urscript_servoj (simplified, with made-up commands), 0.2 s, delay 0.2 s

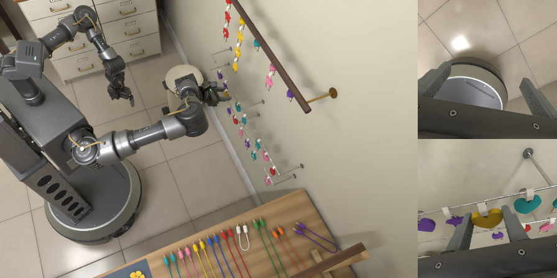R joints 106 33 -121 99 -61 -52 -6, 714 -339 827, 82 -33 -47, -37 -93 0, 45. L joints 92 12 -129 111 -52 -11 -152, 420 131 577, 0 0 -100, 39 -92 0, 110. Torso joints 527. Base. Camera -29 -882 2085, 36 30 -88, 70 -71 4
right: servoj([1.8497, 0.5702, -2.1116, 1.7215, -1.0629, -0.9024, -0.1047])
right: rq_move(150)
left: servoj([1.6085, 0.2031, -2.2592, 1.9335, -0.9119, -0.1883, -2.6594])
left: rq_move(0)
set_torso([0.527])
set_base([0.000, 0.000, 0.0000])

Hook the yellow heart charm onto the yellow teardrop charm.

right: servoj([1.9735, 0.5594, -2.0216, 1.7316, -1.2379, -0.7804, -0.0596])
right: rq_move(152)
set_base([0.000, 0.000, 0.0001])
